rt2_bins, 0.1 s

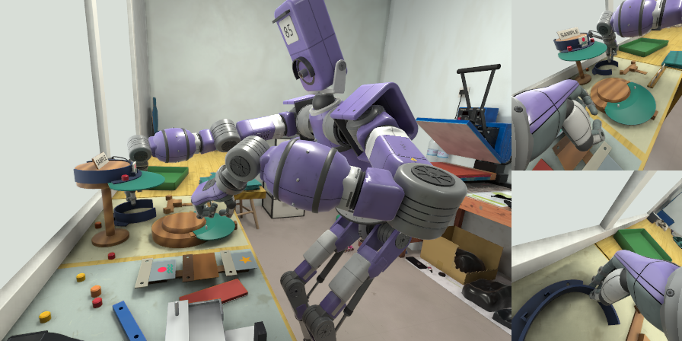R 711 -227 32, -2 9 -100, 30 -95 -9, 0, tips 15 41 124, 24 54 126, 6 54 125, -10 40 63. L 471 161 116, -23 -35 -91, -84 54 0, 3, tips 18 -34 106, 19 -60 107, 7 -44 74, -10 -40 66. Base. Camera 572 756 379, -30 -92 -24, -95 30 4

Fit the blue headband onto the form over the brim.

0 128 128 131 128 128 128 255 128 128 128 128 128 128 128 128 128 128 128 128 128 128 128 128 128 128 247 128 128 128 128 128 128 128 128 128 128 128 128 128 128 128
